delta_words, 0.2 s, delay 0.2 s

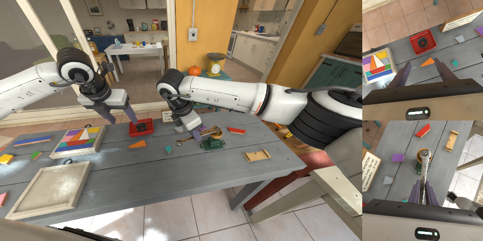R 61 376 327, 33 93 15, 41 0 -91, 17. L -237 332 374, -1 94 34, 100 1 -1, 80. Base. Head 13 42. Camera 503, 0 66 75, 100 0 0

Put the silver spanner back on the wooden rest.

R left 1 down 1 away 1 tipaway 0 close 17 L left 2 down 2 away 2 tipaway 0 B500500501
